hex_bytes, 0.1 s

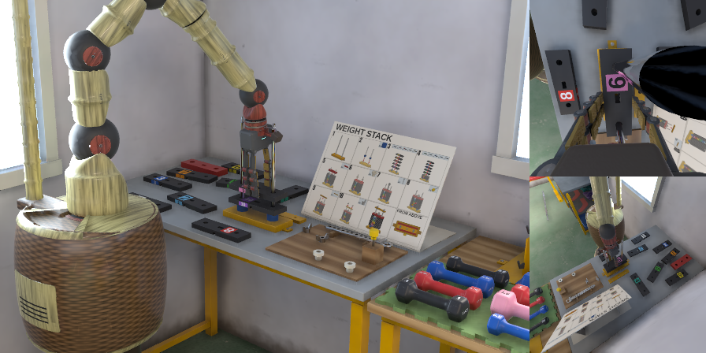R -8 729 2196, 7 100 7, 65 -9 75, 56. Base. Camera 1562, 0 30 95, 100 -1 0

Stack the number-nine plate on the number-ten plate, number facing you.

8027F3855800800800A5D800800800
